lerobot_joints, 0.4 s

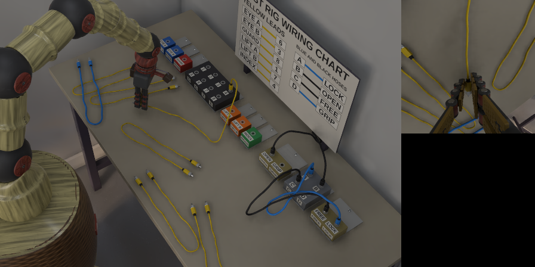R joints -49 20 58 65 12 39 -115, 389 462 53, -12 6 -99, -43 -90 0, 13. Torso joints 312. Base. Camera 354 -866 1502, 11 62 -78, 99 -17 1
{"j1.pos": -48.6, "j2.pos": 20.4, "j3.pos": 58.1, "j4.pos": 64.6, "j5.pos": 12.1, "j6.pos": 39.2, "j7.pos": -115.5, "grip.pos": 10, "t1.pos": 312.0, "forward.pos": 0.0, "left.pos": 0.0, "turn_left.pos": 0.0}

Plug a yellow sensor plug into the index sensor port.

{"j1.pos": -47.8, "j2.pos": 20.9, "j3.pos": 53.5, "j4.pos": 63.6, "j5.pos": 1.7, "j6.pos": 47.7, "j7.pos": -108.2, "grip.pos": 0, "t1.pos": 312.1, "forward.pos": 0.1, "left.pos": 0.0, "turn_left.pos": 0.0}
